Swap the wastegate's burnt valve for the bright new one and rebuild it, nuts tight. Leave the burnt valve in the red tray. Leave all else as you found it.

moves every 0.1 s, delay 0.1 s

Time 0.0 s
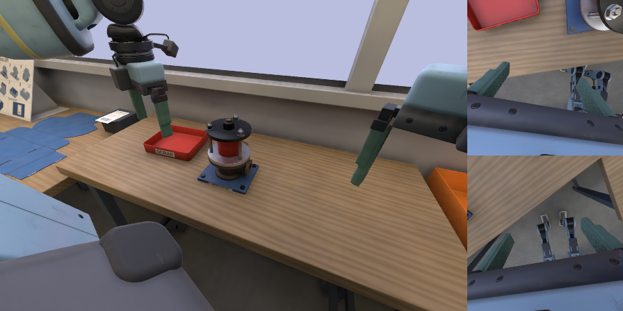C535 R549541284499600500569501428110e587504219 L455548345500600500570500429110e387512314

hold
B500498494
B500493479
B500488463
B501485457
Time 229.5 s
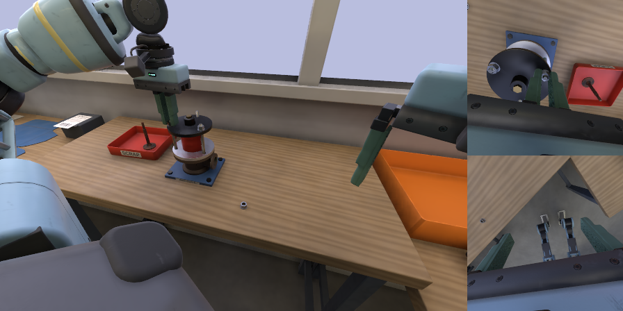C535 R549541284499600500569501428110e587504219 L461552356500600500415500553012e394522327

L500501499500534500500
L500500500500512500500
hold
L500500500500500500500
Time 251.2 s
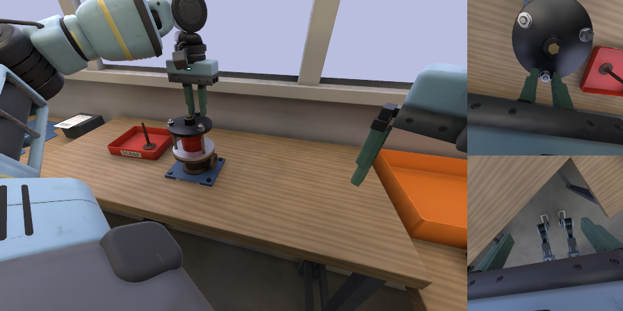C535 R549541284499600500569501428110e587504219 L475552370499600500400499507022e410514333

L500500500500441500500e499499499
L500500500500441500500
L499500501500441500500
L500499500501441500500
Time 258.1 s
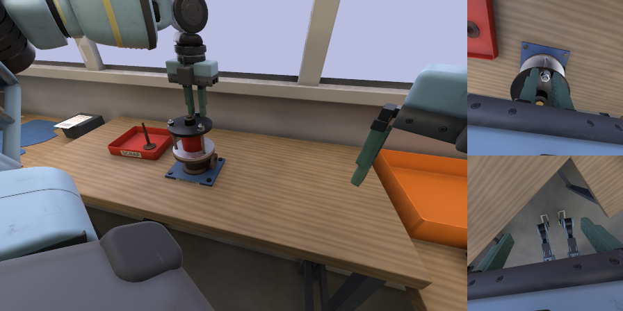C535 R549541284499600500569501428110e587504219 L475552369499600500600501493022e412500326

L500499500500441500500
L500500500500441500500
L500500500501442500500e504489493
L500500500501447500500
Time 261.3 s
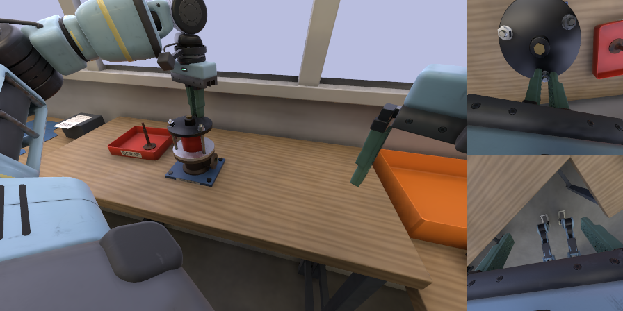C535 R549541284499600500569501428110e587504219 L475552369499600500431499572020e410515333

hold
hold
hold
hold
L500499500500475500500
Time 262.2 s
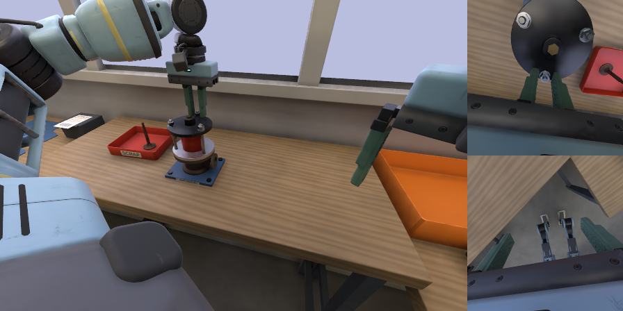C535 R549541284499600500569501428110e587504219 L475552369499600500400499507022e410514333

L500500500501441500500
L500500500500441500500
L500500500500441500500
L500500500500441500500
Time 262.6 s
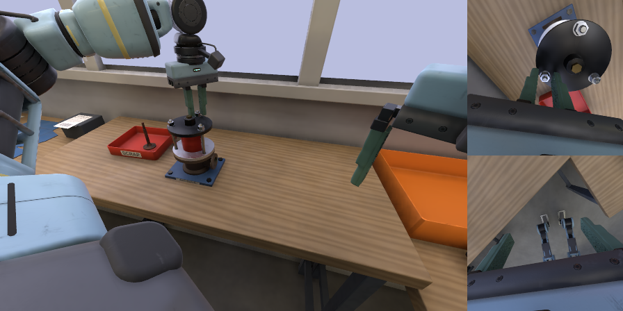C535 R549541284499600500569501428110e587504219 L475553369499600500433499426022e410511332

L500499500501442500500
L500499500500442500500
L500500500500441500500e501496498
L500500500500441500500
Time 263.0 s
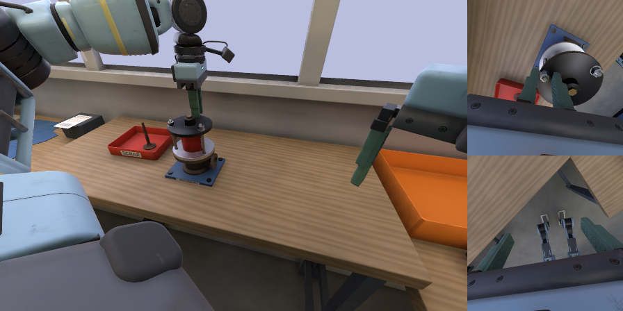C535 R549541284499600500569501428110e587504219 L475552369499600500516500401022e410509330

L500500500500441500500
L500500500501441500500
L500500500501441500500
L500500500500442500500
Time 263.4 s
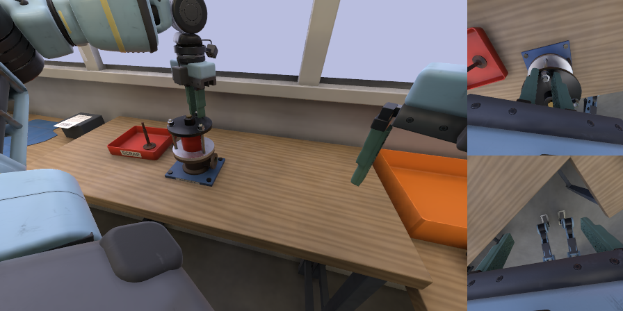C535 R549540284499600500569501428110e587504219 L475552369499600501587501451022e411505328

L500500500500442500500
L500500500500441500500
L500500500500441499500
L500499500501441500500
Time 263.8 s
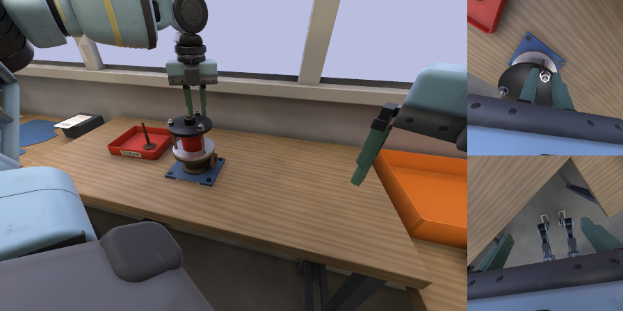C535 R549540284499600500569501428110e587504219 L475552369500600500593501538022e412500325

L500500500501441500500
L500500500500442500500
L500500500500446500500
L500500500501466500500
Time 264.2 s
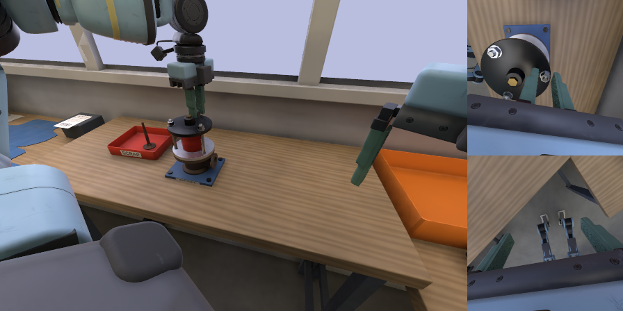C535 R549540284499600500569501428110e587504219 L475552369499600500531501595022e415493322

L500500500501488500478
L500500500500498500500
hold
hold
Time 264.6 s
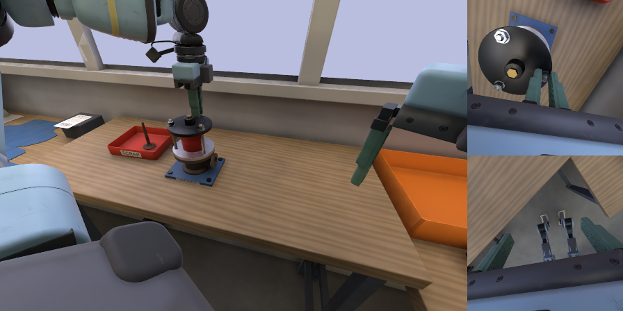C535 R549540284499600500569501428110e587504219 L475552369499600500520500598012e415493321

L500500500500504500500
L500500500500525500500
L500500500499547500500
L500500500499557500500
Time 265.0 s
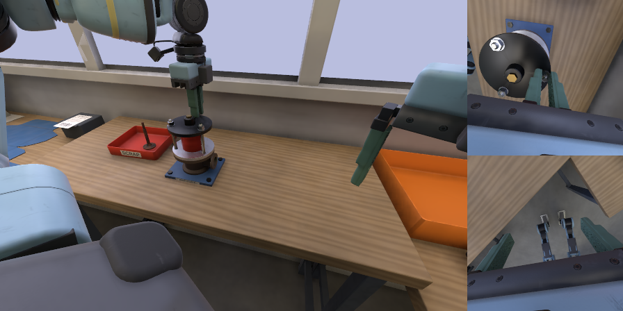C535 R549540284499600500569501428110e587504219 L475552369499600500554500584012e414496323

L500500500499558500500
L500500500499558500500
L500500500499559500500
L500500500500559500500
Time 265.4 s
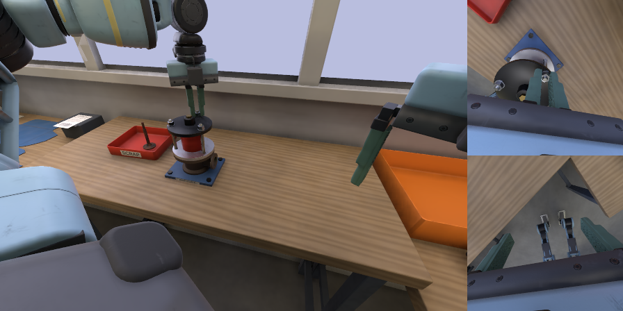C535 R549540284499600500569501428110e587504219 L475552369499600500599501510012e411502327

L500500500500559500500
L500500500499559500500
L500500500499559500500
L500500500500558500500
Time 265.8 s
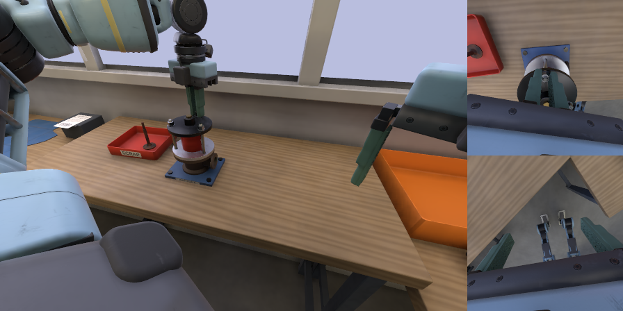C535 R549540284499600500569501428110e587504219 L475552369499600500570500428012e410507329

L500500500500558500500
L500501500500559500500
L500501500500559500500
L500501500500559500500
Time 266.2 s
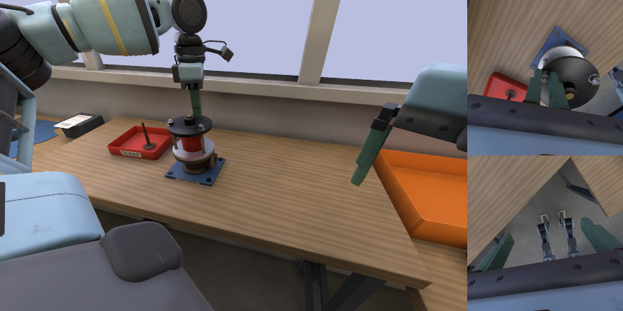C535 R549540284499600500569501428110e587504219 L475552369499600500488500401012e410510331

L500501500499559500500
L500501500499559500500
L500501500500559500500
L500501500500559500500
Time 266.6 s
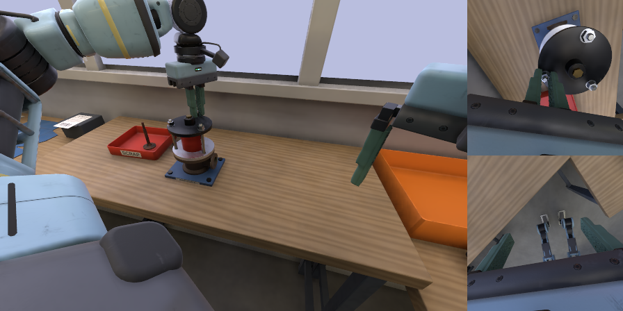C535 R549540284499600500569501428110e587504219 L475552369499600500415500448012e410513332

L500501500500556500500
L500501500500541500500
L500500500500524500500
L500500500500511500500
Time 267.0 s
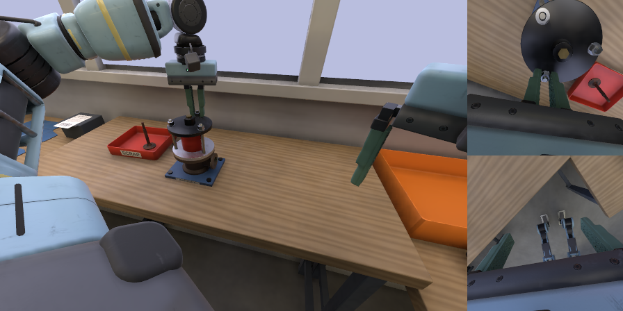C535 R549540284499600500569501428110e587504219 L475552369499600500400499507014e410514333

hold
hold
L500500500500500500510
L500500500500500500508
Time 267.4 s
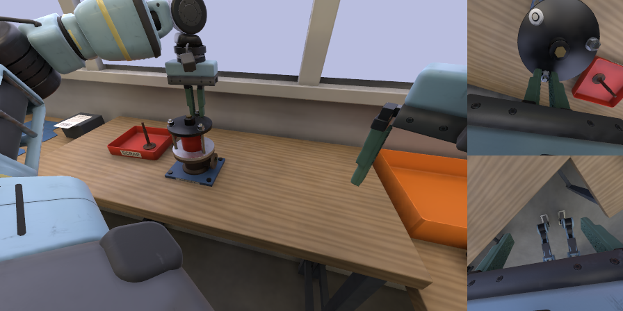C535 R549540284499600500569501428110e587504219 L475552369499600500401499510017e410514333

hold
hold
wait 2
L500491500
L501481498500498500500
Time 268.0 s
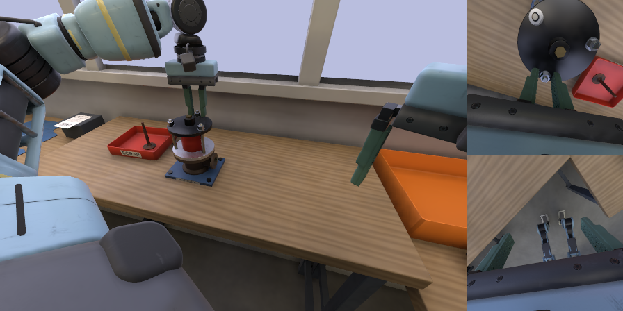C535 R549540284499600500569501428110e587504219 L475552369499600500400499510022e410513333

L503474489500489500500
L506473478500479500500
L509484465500475500500
L511499459500474500500
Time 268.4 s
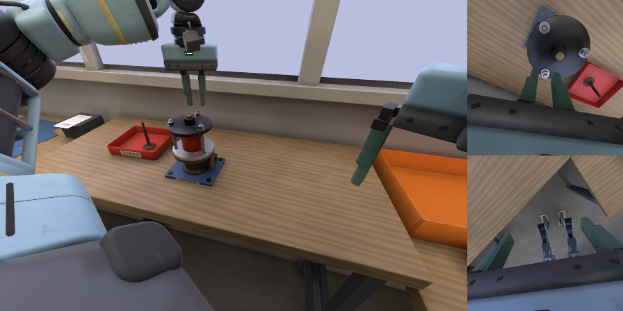C535 R549540284499600500569501428110e587504219 L477541363500600500401500488022e410508330

L509513468499473500500
L505521481499475500500
L502516492499485500500
hold
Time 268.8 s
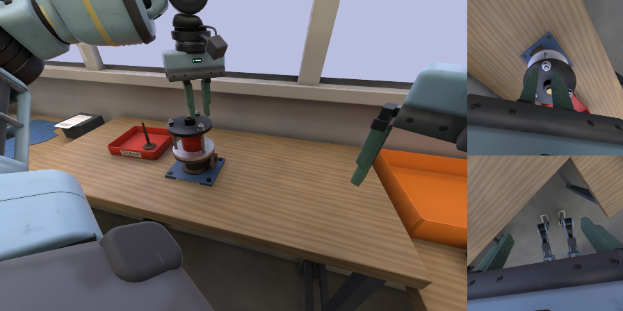C535 R549540284499600500569501428110e587504219 L480547350499600500412499453022e408508329

hold
L500500500500500500500
hold
L500501500
L500506500
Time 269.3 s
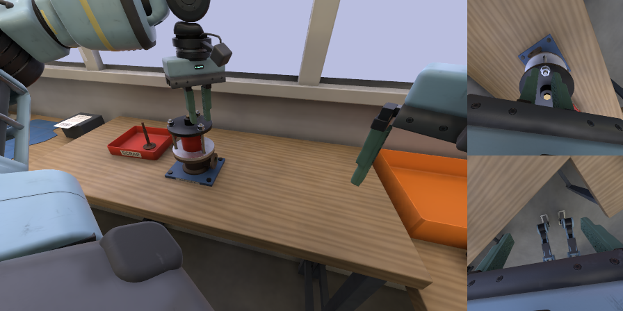C535 R549540284499600500569501428110e587504219 L480548350499600500413499451022e408508329

L500511499
L499511500
L500507500500500500478
L500504500
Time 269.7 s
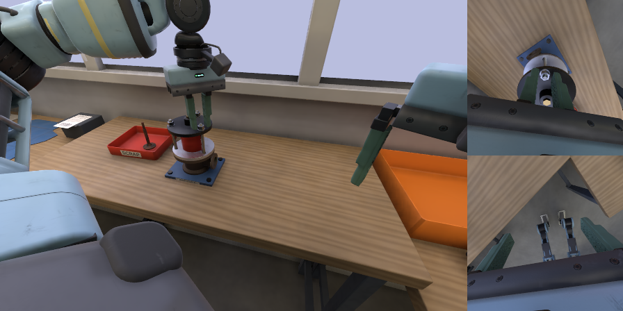C535 R549540284499600500569501428110e587504219 L480552350499600499413499452017e408510330

hold
hold
L500501500500504500500
L500501500500525500500
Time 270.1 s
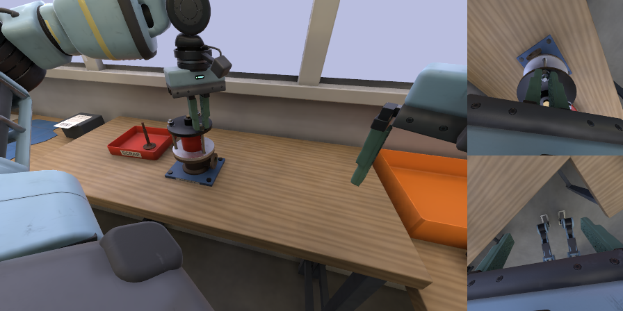C535 R549540284499600500569501428110e587504219 L480552350499600500411499454012e407510330

L500501500500547499500
L500501500500557499500
L500501500500556500500
L500501500500541500500e501507504
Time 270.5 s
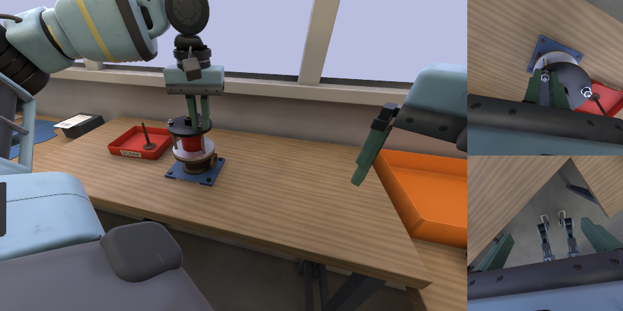C535 R549540284499600500569501428110e587504219 L480552350500600500404500528015e407513331

L500501500500522500500
L500501500500509500500
L500500500500503500500
hold
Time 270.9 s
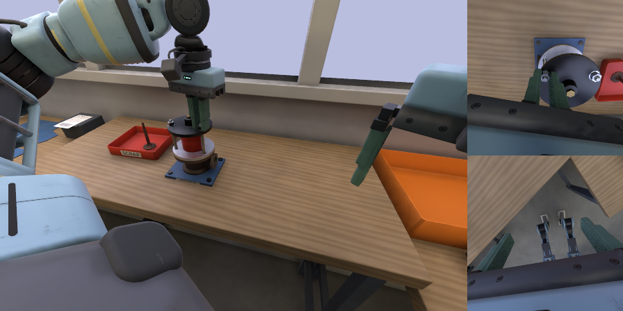C535 R549541284499600500569501428110e587504219 L480552350500600500412500547014e407514332

hold
L500500500500500500510
L500500500500500500508
hold
hold
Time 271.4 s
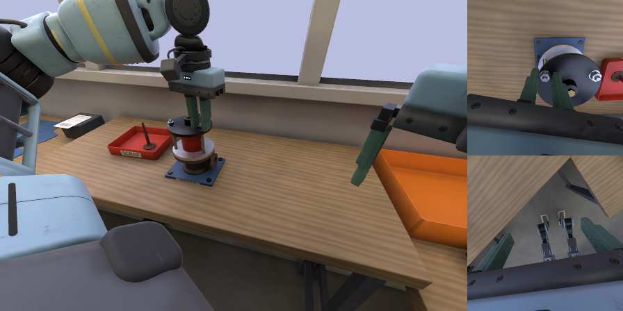C535 R549541284499600500569501428110e587504219 L480552350500600500412500548022e407514332

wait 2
L500491500
L499481501500496500500
L489474503500475500500
L478473505500454500500
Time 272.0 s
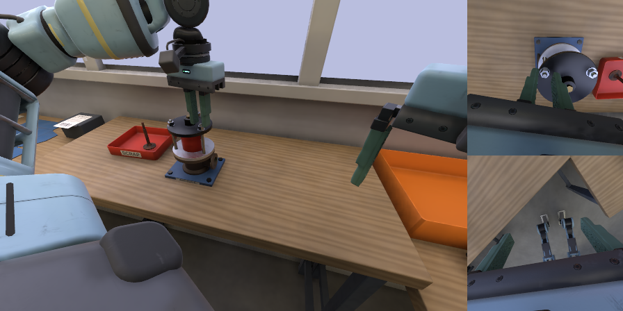C535 R549541284499600500569501428110e587504219 L479547350500600500409500541022e407512330

L465484509500445500500
L458499511500443500500
L466514509500443500500
L480521506500447501500
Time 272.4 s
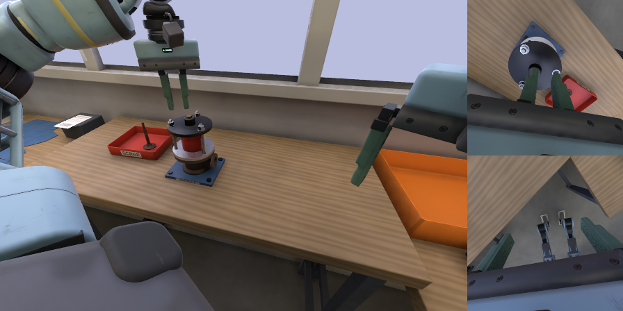C535 R549541284499600500569501428110e587504219 L464542354501600500409501459022e398519328

L492515503500467501500e494516502
L498505500500488501500
hold
hold
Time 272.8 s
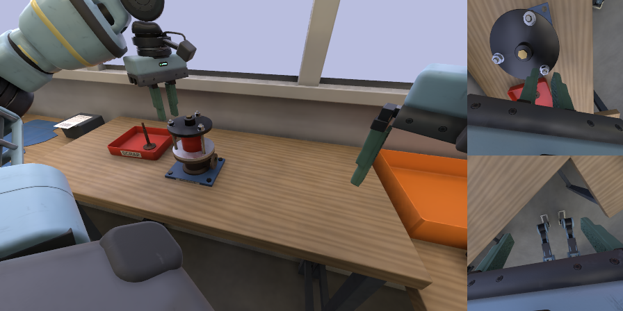C535 R549541284499600500569501428110e587504219 L461547355500600500432500426022e396523328

L501507500500500500500
L501513501
L501512501
L500508500500500500478
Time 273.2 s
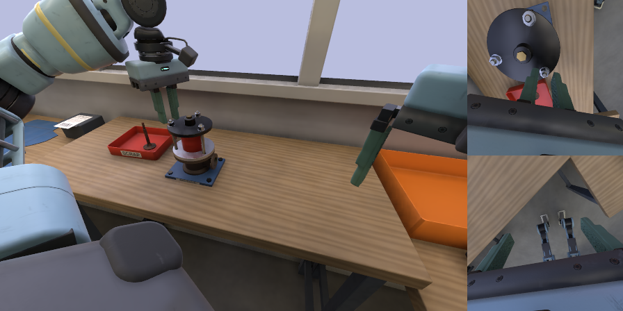C535 R549541284499600500569501428110e587504219 L461551355499600500432499426022e395525328

L500504500
hold
hold
L500500500500504500500
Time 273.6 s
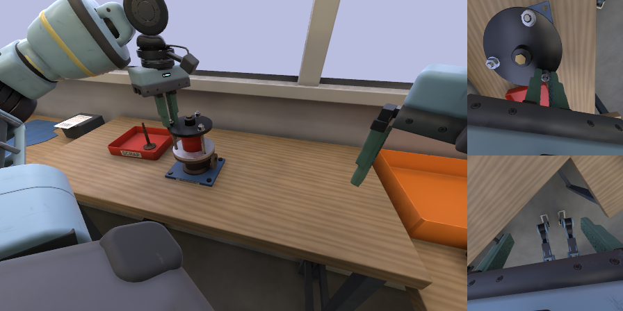C535 R549541284499600500569501428110e587504219 L461552356499600500432500426012e395526329

L500500500500523500500
L500500500500545500500
L500500500500554500500
L500500500499555500500
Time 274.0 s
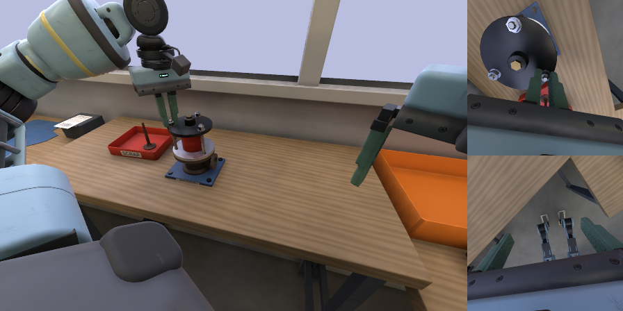C535 R549541284499600500569501428110e587504219 L461552356499600500407500463013e395526329

L500500499499542500500
L500500499500525500500
L500500500500511500500
L500500500500503500500
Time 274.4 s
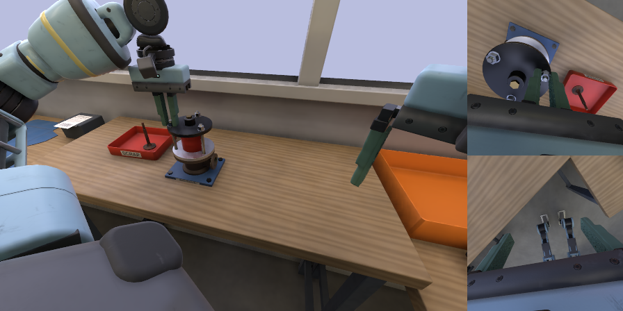C535 R549541284499600500569501428110e587504219 L461552355499600500401499516014e395526329

hold
hold
L500500500500500500510
L500500500500500500508
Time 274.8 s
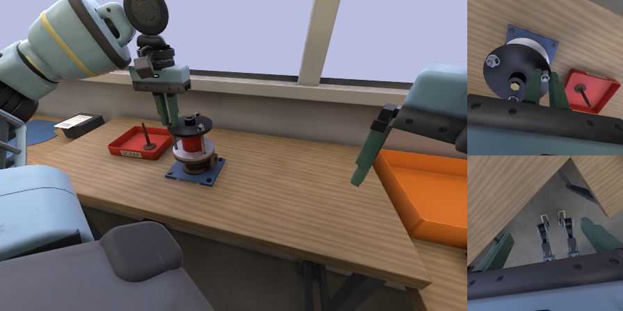C535 R549541284499600500569501428110e587504219 L461552355499600500401499517019e395526329

hold
hold
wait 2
L500491500
L499481500500500500513
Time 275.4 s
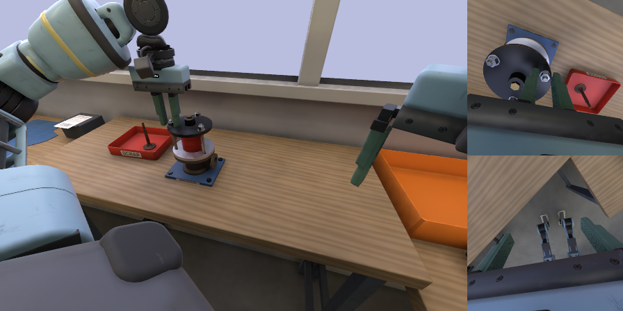C535 R549541284499600500569501428110e587504219 L461551355499600500401499516022e396525329

L491478500
L483479500e493493492
L478477500500500500512e489485485
L476474500e488477480
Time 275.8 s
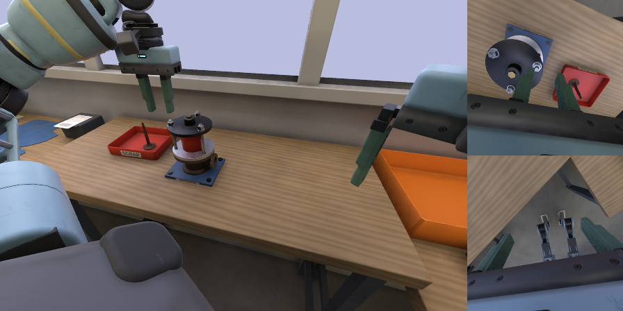C535 R549540284499600500569501428110e587504219 L455541355499600500401499517047e394520325

L474473500500500500513e488474477
L473472500e489474475
L478474500500500500510e493474476
L489479500e500474481
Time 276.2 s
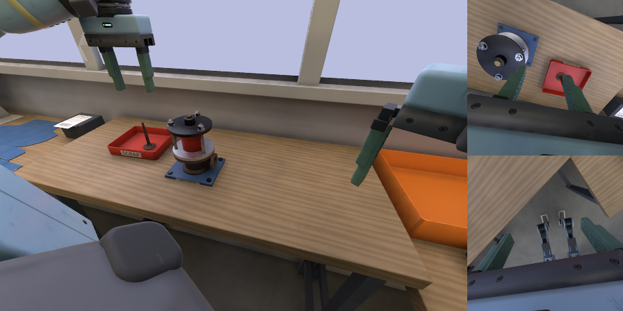C535 R549541284499600500569501428110e587504219 L444529356500600499401500517070e389509315

L498485500e504479488
L501493500e503490495
Le501497499
hold
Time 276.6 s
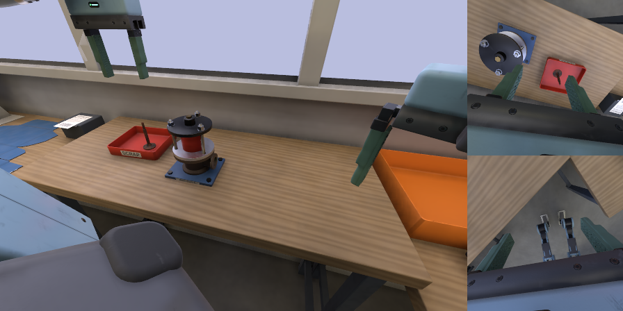C535 R549541284499600500569501428110e587504219 L443525356500600499401500517070e390504312

hold
hold
hold
hold
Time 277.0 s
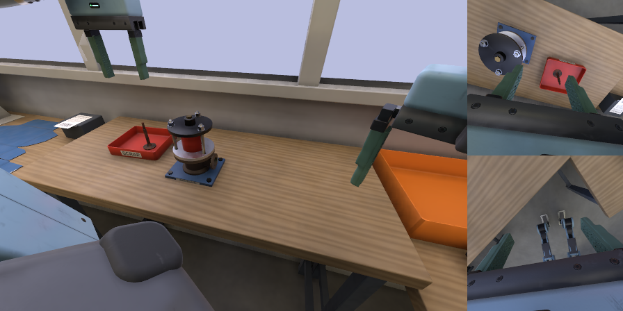C535 R549541284499600500569501428110e587504219 L443525356499600500401500517070e390504312

hold
hold
hold
hold
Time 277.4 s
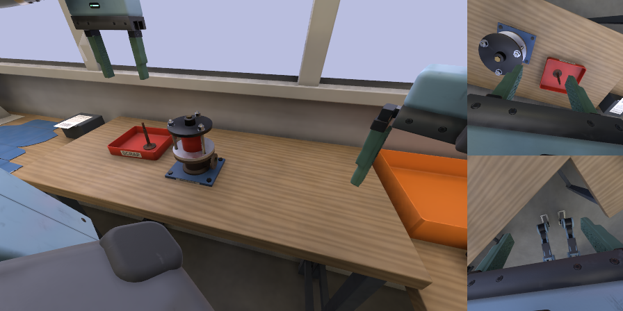C535 R549541284499600500569501428110e587504219 L443525356499600500401499517070e390504312

done
